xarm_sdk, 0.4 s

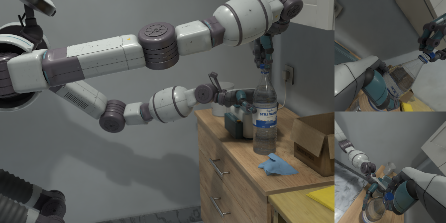R 976 -140 344, 0 1 -100, 1 100 1, 22, tips 21 36 153, 34 79 155, 9 78 154. L 975 -138 177, 24 -95 -20, -97 -24 -1, 77, tips 22 -9 153, 30 -106 155, 6 -107 154. Camera 332 -1610 699, 17 93 -31, 98 -20 -6
right.set_servo_cartesian([976.4, -140.3, 344.0, 179.6, -0.1, 179.2])
right.set_gripper_position(158)
right.move_thumb(21.0, 36.1, 153.1)
right.move_index(34.1, 78.9, 154.9)
right.move_middle(8.9, 78.2, 154.1)
left.set_servo_cartesian([975.5, -137.9, 177.1, -178.1, -78.2, -77.9])
left.set_gripper_position(548)
left.move_thumb(21.8, -9.5, 153.4)
left.move_index(29.5, -106.5, 154.6)
left.move_middle(6.0, -106.8, 154.4)

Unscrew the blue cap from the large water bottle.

right.set_servo_cartesian([976.2, -140.8, 352.6, 179.7, -0.2, 179.1])
right.set_gripper_position(52)
right.move_thumb(23.0, 48.0, 150.1)
right.move_index(32.5, 70.9, 152.6)
right.move_middle(8.8, 73.9, 152.8)
left.set_servo_cartesian([975.9, -136.3, 177.2, -178.6, -78.1, -77.3])
left.set_gripper_position(517)
left.move_thumb(21.7, -8.4, 153.4)
left.move_index(29.5, -107.5, 154.6)
left.move_middle(5.9, -107.8, 154.4)
